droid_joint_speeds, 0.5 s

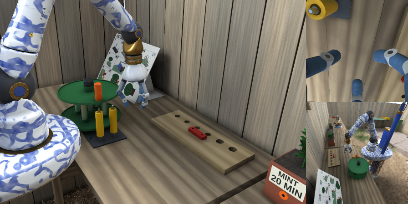R joints -6 19 0 118 -6 43 34, 455 24 168, 2 -7 -100, 92 -39 5, 54, tips 0 -35 147, 30 18 147, -30 18 147. Torso joints 583. Base. Camera -22 -800 613, 50 75 -42, 84 -55 2

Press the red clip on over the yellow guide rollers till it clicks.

[0.35, 0.60, 0.07, -0.78, 0.06, 0.19, -0.69, 0.62, 0.000, 0.000, 0.000, 0.000, 0.000, 0.000, 0.000, 0.000, 0.000, 0.000, 0.000, 0.000, 0.000]
